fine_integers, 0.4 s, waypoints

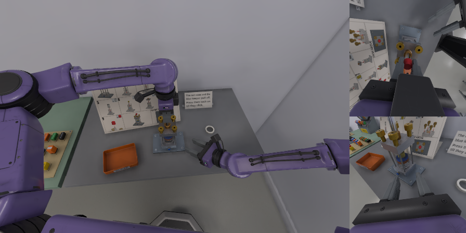R 431 -35 97, 51 74 -45, 83 -56 1, 44. L 489 78 216, 0 0 -100, -98 -20 0, 23. Base. Head 6 51. Camera 126 8 681, 62 6 -78, 10 -99 0
43138,-3518,9712,-20567,-10927,-12715,4386,48902,7824,21640,-24275,19914,-1,2291,0,0,0,1023,8985

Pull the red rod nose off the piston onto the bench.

43087,-3535,9738,-20565,-10929,-12724,4386,48844,7744,24394,-24269,19900,-12,19,-3,0,4,1021,8982
